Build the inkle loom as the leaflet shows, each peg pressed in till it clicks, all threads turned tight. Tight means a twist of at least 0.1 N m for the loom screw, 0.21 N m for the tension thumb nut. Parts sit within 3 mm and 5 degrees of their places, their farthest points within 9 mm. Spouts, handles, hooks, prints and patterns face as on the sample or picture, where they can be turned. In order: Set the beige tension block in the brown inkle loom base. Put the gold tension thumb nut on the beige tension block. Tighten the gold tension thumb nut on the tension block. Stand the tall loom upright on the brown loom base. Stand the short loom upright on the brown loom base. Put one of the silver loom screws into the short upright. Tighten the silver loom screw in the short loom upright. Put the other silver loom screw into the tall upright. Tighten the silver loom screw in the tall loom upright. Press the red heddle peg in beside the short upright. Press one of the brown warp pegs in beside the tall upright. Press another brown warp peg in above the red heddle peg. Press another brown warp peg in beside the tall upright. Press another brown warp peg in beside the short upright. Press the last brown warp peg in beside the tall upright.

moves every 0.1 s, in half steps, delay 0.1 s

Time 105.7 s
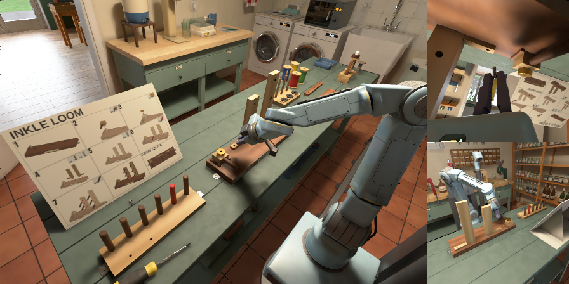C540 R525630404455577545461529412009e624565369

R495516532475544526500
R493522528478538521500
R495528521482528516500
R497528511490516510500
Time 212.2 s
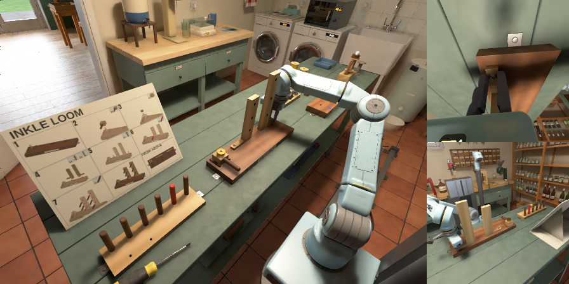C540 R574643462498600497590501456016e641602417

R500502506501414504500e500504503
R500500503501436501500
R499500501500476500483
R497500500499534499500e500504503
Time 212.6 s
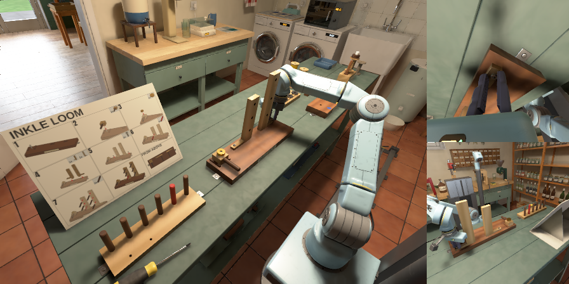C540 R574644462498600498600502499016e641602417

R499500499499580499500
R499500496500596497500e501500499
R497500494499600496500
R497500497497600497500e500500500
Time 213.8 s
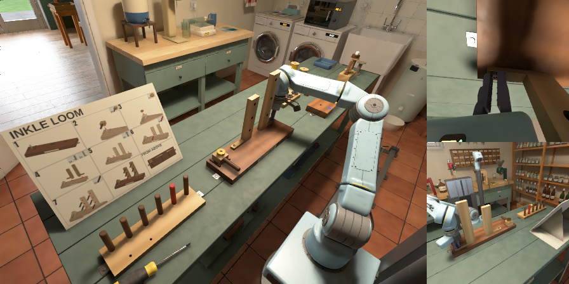C540 R572643461497600498446497416009e640601417

R499500501497600497500
R500500503497600497500e496498501
R500500503497594497500
R500500503497568497500e496500501
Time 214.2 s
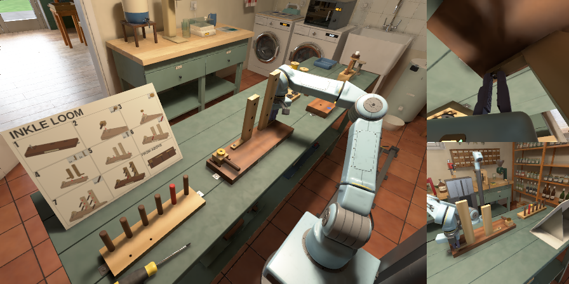C540 R572643462497600498404497474009e639600417

R501500501497542497500
R500500500499520499500
hold
hold
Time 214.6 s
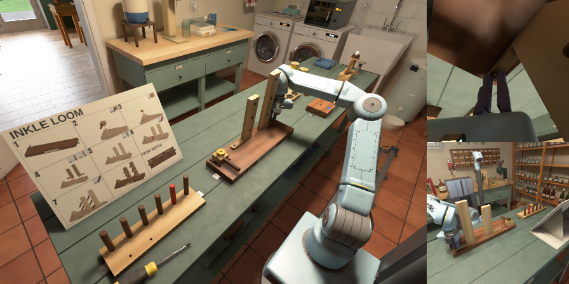C540 R572644462497600497400497493009e639601417

R501500499500458500510
R502500496501418501507e503502500
R502500493501402504500
R503500494501400504500e507504502
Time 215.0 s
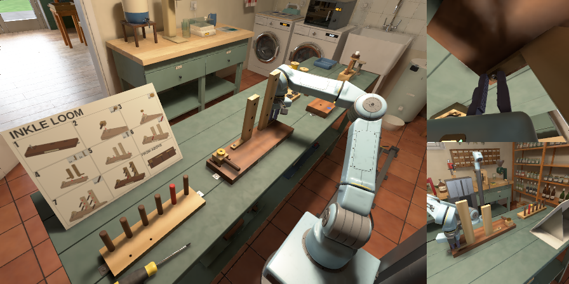C540 R572643461497600497415496448017e639601417

R502500496501400501500
R503500497501402501500e504502502
R504500496501402504500
R507502499501402504500e508504500
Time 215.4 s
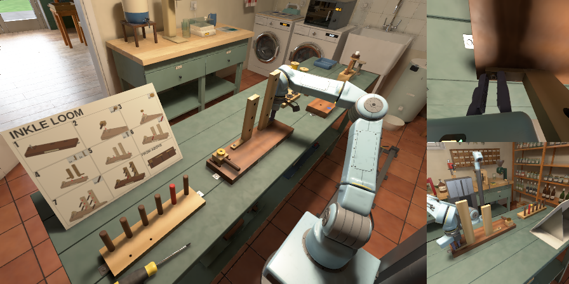C540 R573643461498600497473497404016e640601417

R506500500503400503500
R506500503500400503500e503504500
R506500503500400503500
R506502503501404504500e504504502
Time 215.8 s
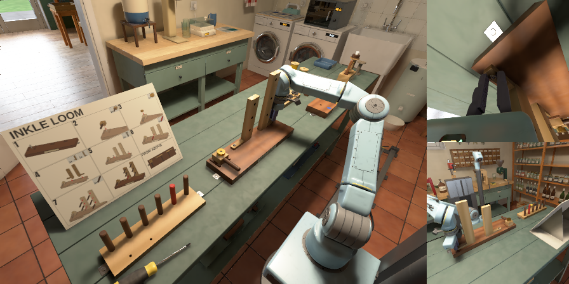C540 R574643461498600497545498411016e641601417

R504500502501404504500
R504500504501404504500e503504503
R501500504501404501500
R501500507501406501500e498504504
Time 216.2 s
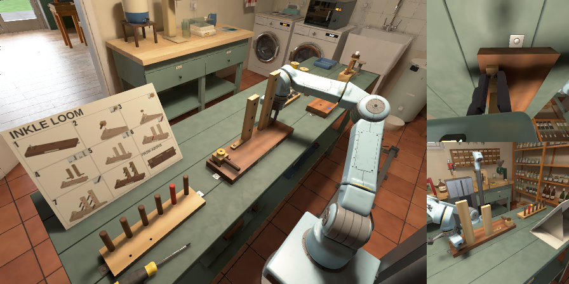C540 R575644462498600497593501462016e641602417

R498500504500422503500
R498502504500448503483
R497500500500500500500
R497500497499558499500e500500500
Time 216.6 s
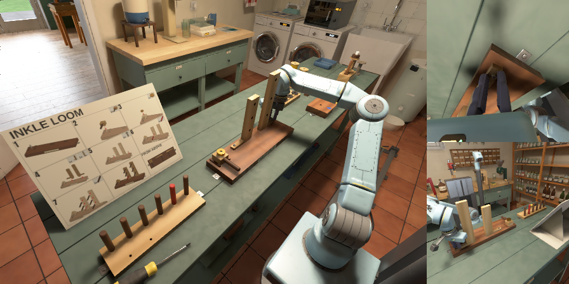C540 R574644462498600497600502496010e641602417

R499500496499590499500
R499500496500600497500e503500500
R499500496499598496500
R497500497499598496500e497500500
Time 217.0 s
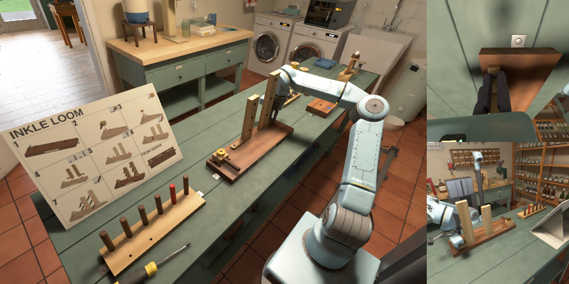C540 R574644462497600498573500432009e641602417

R497500497499598496500
R497500497497598497500e497498500
R497500500497598497500
R497500500496600496500e493500501
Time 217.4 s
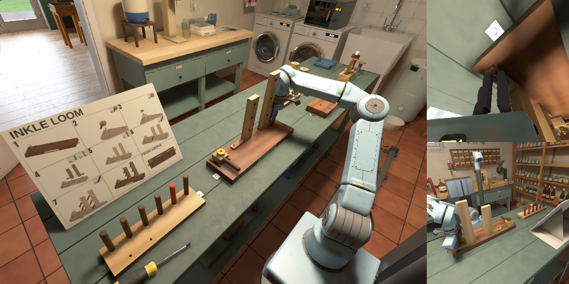C540 R573643461497600498509498400009e641601417

R497500500496600496500
R497500500497600497500e496500501
R499500501497600497500
R499500501497598497500e494498503
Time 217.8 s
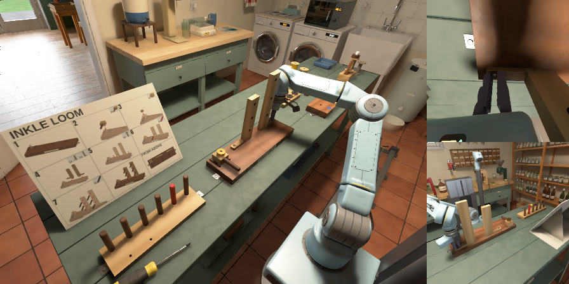C540 R572643461497600498439497420009e640601417

R500500503496600496500
R500500503496598496500e493500501
R500500503497584497500
R501500501499558499510
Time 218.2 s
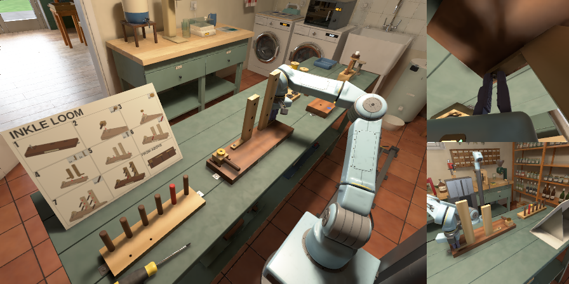C540 R572643462497600497403497477009e639601417

R501500499499508499507
R502500496500448500500e503502503
R502500496501412501500
R502500496500400503500e504504502
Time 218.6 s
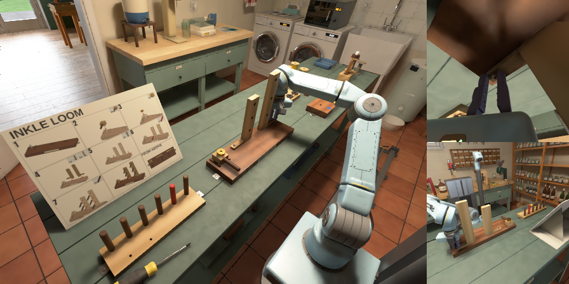C540 R572643462498600497411497454016e639601417

R503500494500400503500
R504500496501402504500e507502499
R503500497503402503500
R504500499503402503500e506504500
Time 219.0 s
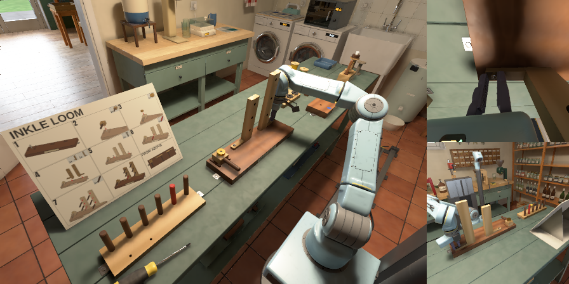C540 R572643461498600497465497406016e640601417

R504500499501400504500
R507502502500400503500e507504502
R507500502501402501500
R506500503501402504500e506504500
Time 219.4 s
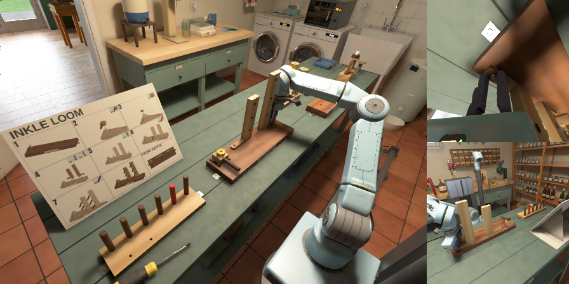C540 R574643461498600497538498407016e641601417

R504500502501402504500
R504500504500404503500e501504501
R501500504500404503500
R501502507500406503500e500504503
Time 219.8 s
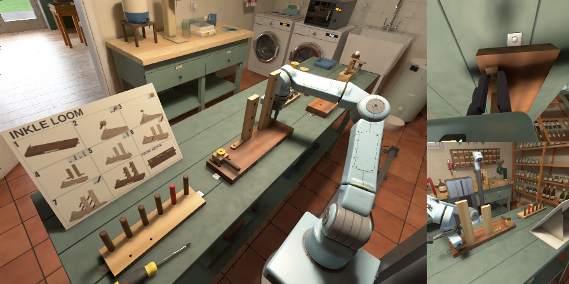C540 R574644462498600497590501456016e641602417

R500500506503414503500
R498500504501436501500
R499500501500476500483
R499500499500536500500e501506504
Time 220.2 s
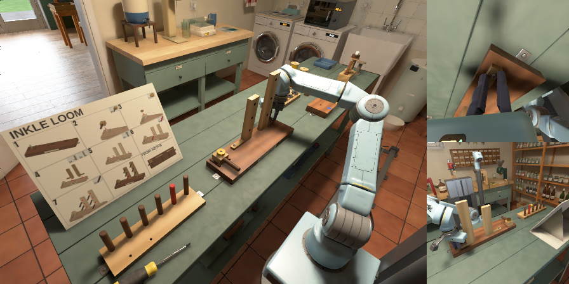C540 R574644462498600497600502499016e641602417

R499500496499580499500
R499500496497598497500e501500501
R499500496499598496500
R499500496500600497500e500498500
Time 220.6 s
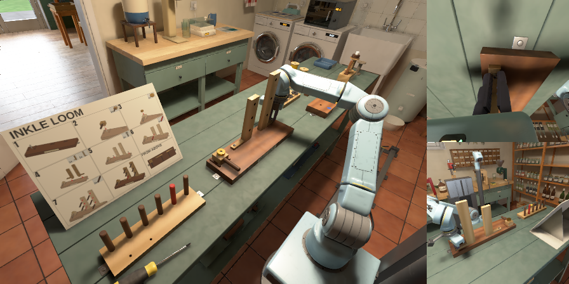C540 R574643462498600497578500438009e641602417

R497500497500600497500
R497500497499598496500e497500500
R497500497499598496500
R496500498497600497500e494498500
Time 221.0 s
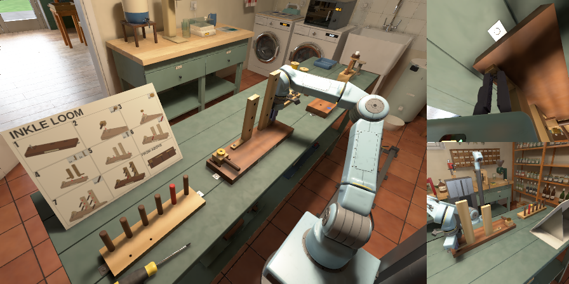C540 R573643461497600498516499401009e641602417

R497500500497600497500
R497500500497598497500e493498501
R499500501497598497500
R499500501497600497500e494500503
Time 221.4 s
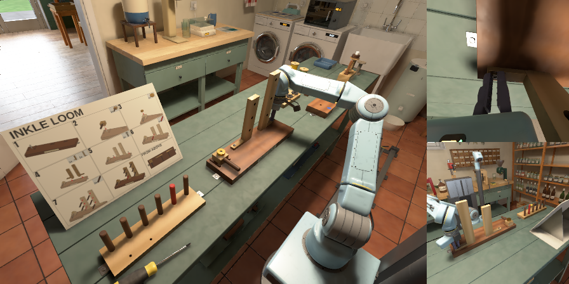C540 R572643461497600498446497416009e640601417

R499500501496600496500
R500500503496600496500e494500503
R500500503497592497500
R500500503499570499500
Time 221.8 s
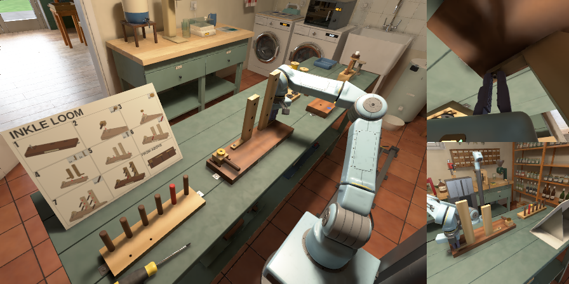C540 R572644462498600498404497473009e639601417

R501500501499544499500
R501500501499520499500
hold
R501500499
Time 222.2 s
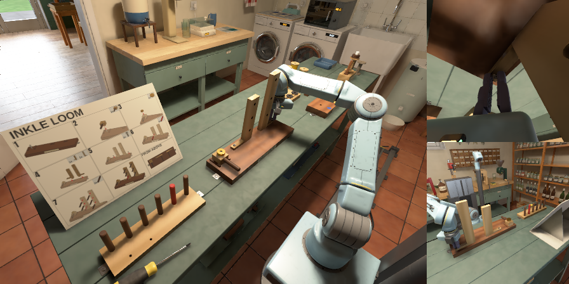C540 R572644462498600498400497493009e639600417

hold
R501500499500486500510e501506504
R500500497499450501508
R502500496500416503500e504504502
R503500494503402503500
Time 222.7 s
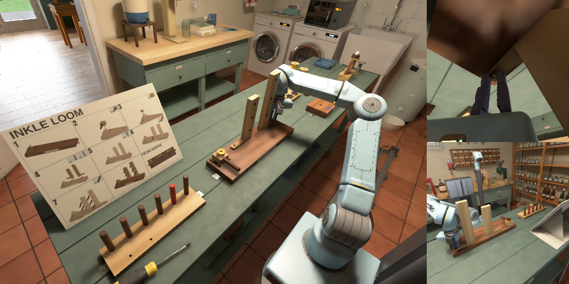C540 R572643462498600497405497470017e639601417

R503500494503398503500e506502500
R503500494501400501500
R503500497500402503500e506504500
R504500499501400504500
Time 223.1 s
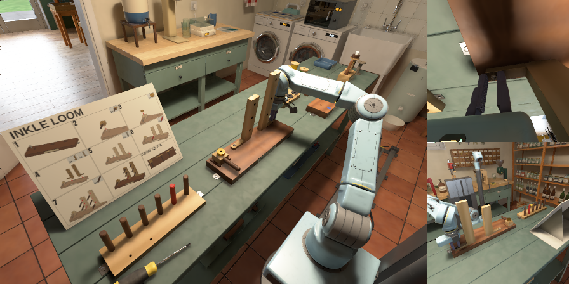C540 R572643461498600497450497413017e640601417

R506500500501400504500e507504499
R507500499503402503500
R506502500501402501500e506502500
R504500502500402503500
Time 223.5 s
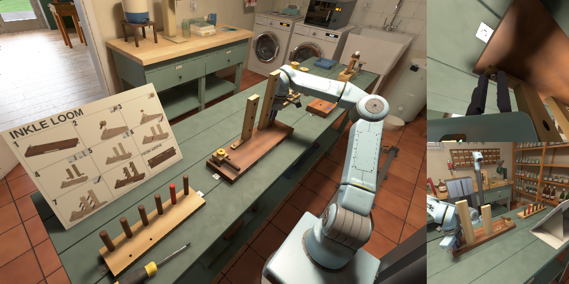C540 R574643461498600498522498402017e641601417

R501502504500410503500e503504503
R503500503500432503500
R500500503501464501483
R499500501500522500500
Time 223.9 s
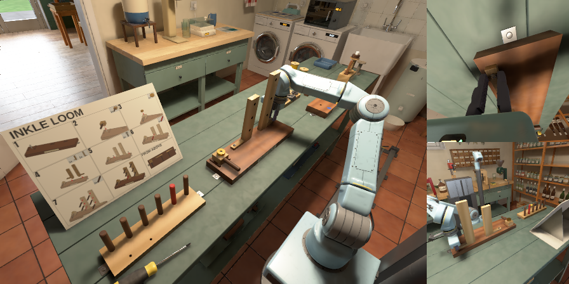C540 R574643461498600497572500431017e641602417

R497500500499572499500e499502501
R499500499497594497500
R499500499499598496500e499500501
R497500500499598496500
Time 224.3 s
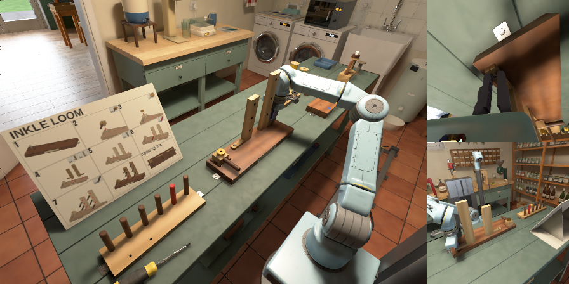C540 R573643461497600497529498404009e641602417

R497500500499600496500e497500500
R497500500499602496500
R497500500499602496500e496500501
R499500501497578497500
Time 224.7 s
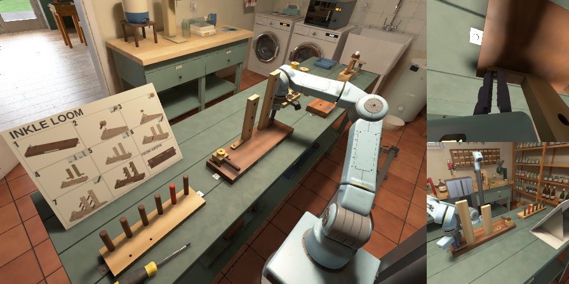C540 R572643461498600498457497410009e640601417

R500502500499540499500
hold
hold
hold
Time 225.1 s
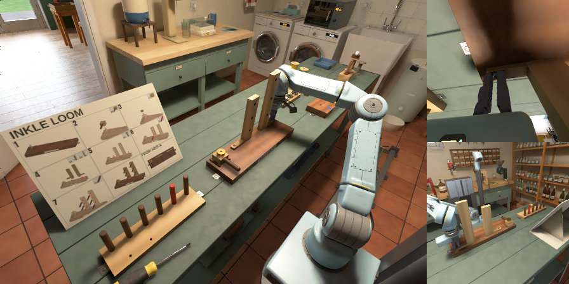C540 R572643462498600498434497425009e640601417

R500502500499542499500
R499502501499582499500e497500500
R498502504497596497500
R498502504497596497500e497502503
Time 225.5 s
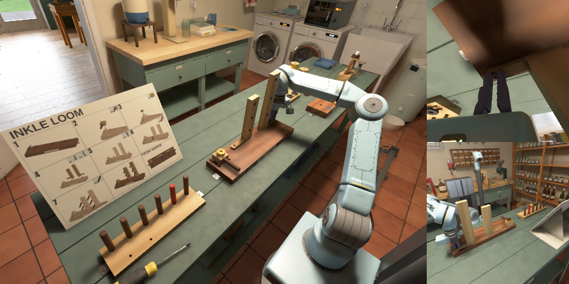C540 R572643462497600498411497454009e639601417

R500502503500570497500
hold
hold
hold
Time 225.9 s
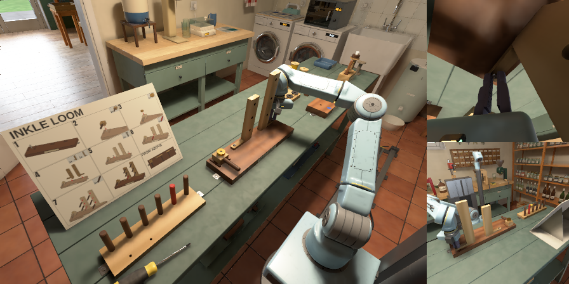C540 R572643462498600498400498493009e639601417

R500502500499500501510
R499502501499500501508
R499502501500500500500
R500500500
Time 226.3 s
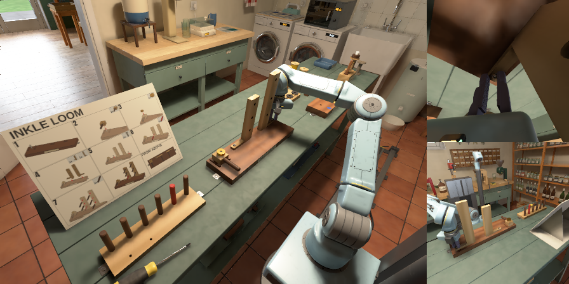C540 R572643462497600497400497493017e639601417

R499492499
R502482496500498500500
R516474479501488501500
R532474461501476504500e546486470
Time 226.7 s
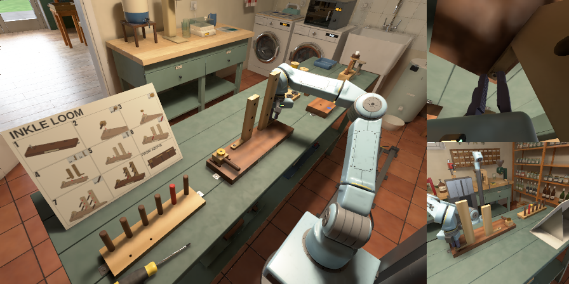C540 R572641461498600498400497492017e640599415

R537474446503460509500e561492465
R526478443505450511500e561496465
R517480440507444513500e555500471
R510482441507442510500e547504477
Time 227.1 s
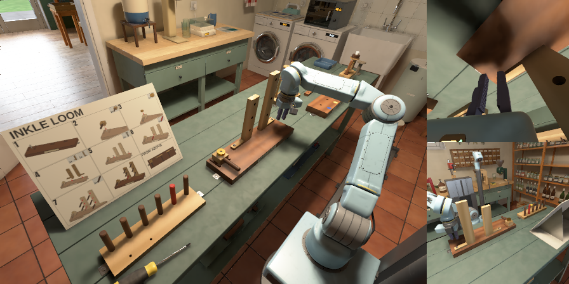C540 R578635450491600500408492461017e652597408

R505484438508442512500e543508479
R499484435510444510500e539510483
R494484435511444509500e532512487
R489484433512442510500e526514492
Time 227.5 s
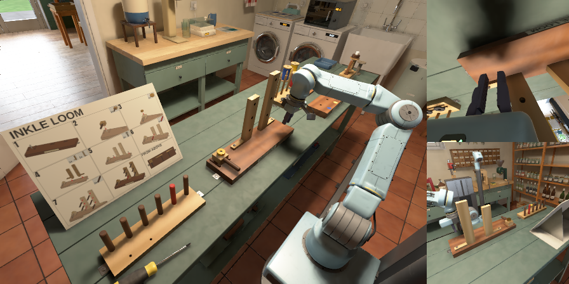C540 R579632436484599502434490425017e661599404

R484486433512444510500e520514498
R477484431514444509500e511512503
R471484431517444509500e503510509
R468484434517444509500
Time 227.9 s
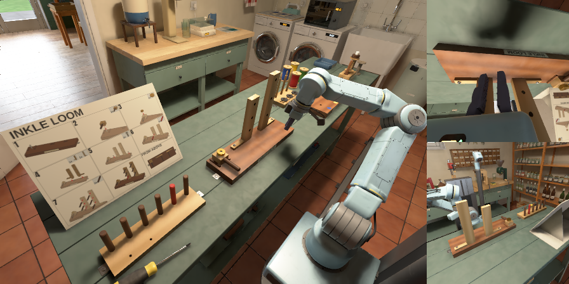C540 R575628421476597504472497404017e663602404

R462486437517446509500
R457486436518446508500
R452486438518446508500e465500524
R447484437521446508512e455498528
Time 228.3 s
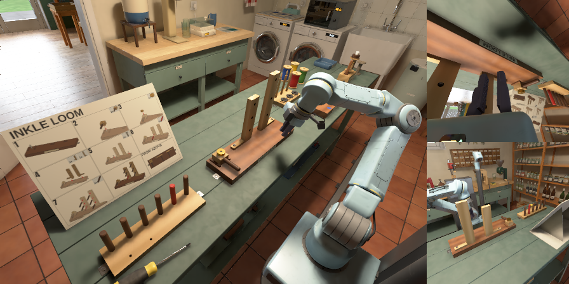C540 R566625407468594506513511401017e658602408

R444486440522448506500
R438486440524446508500
R437490444524448508500
R435490446525448506500
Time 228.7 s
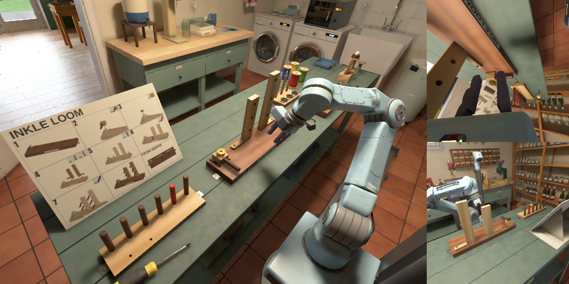C540 R553622394460591508549529418029e646599412

R432490445527448505500
R432490448528450507500e428480508
R431492450528450507500
R429494451530450505500
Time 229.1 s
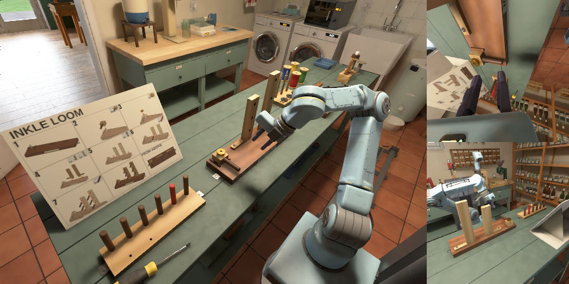C540 R538620382453588510574546450029e630594413

R429494454531452507500
R428496452532452505500
R431500455532452505500
R431502455534452504500e433484484
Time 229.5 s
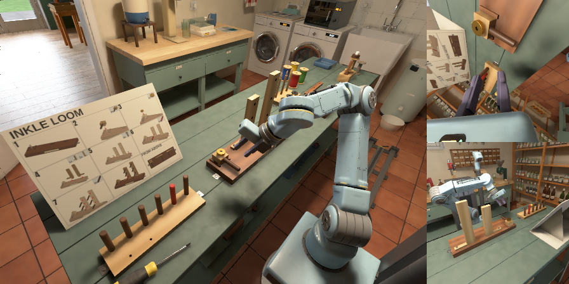C540 R523619372446583512583555492029e615588410

R435502460534454504500e436486481
R435502460537454504500e440482477
R439506461537454504500
R442508461537456504500
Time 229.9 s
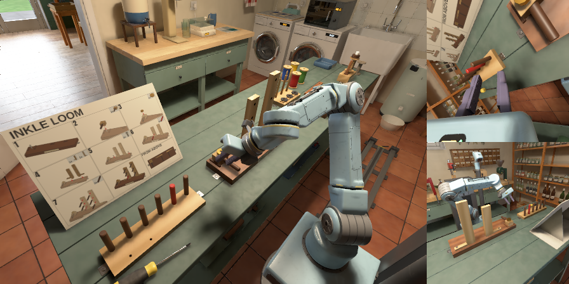C540 R508619363439578514577553536029e602584405

R445510464539456504500
R447510467541456503500
R450512470541458503500
R453512473541458503500e458494476
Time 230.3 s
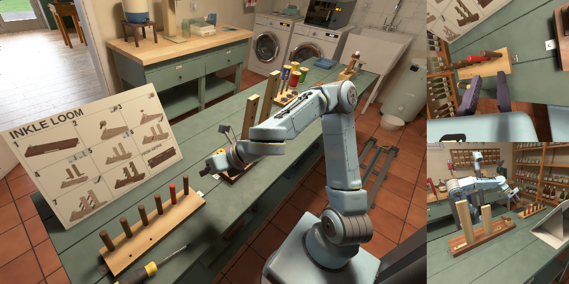C540 R496622355433573515558538572029e592581398

R454516474542458501500e461496479
R455518479542460501500e464496476
R457520480538466503500e464496476
R459524489528476501500e464502482
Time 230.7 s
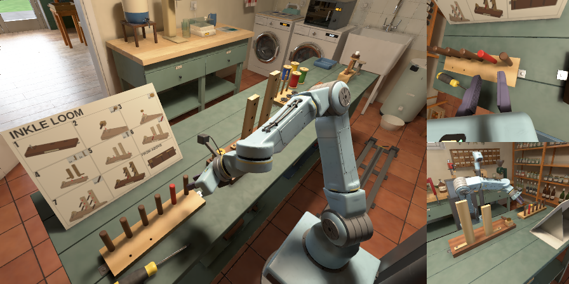C540 R486625350427567517532511594029e584580393

R468522495516486502500
R476518501506494500500
R486512502
R491508503500500500500
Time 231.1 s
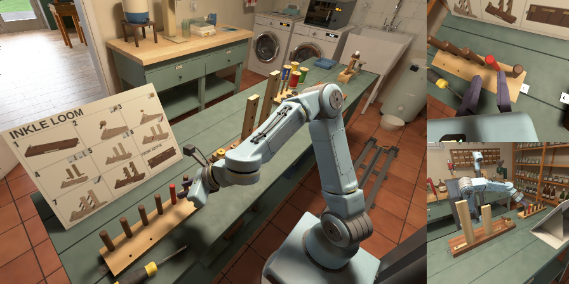C540 R480630349426565517524501597029e579581391

R496504501
hold
hold
R500500500
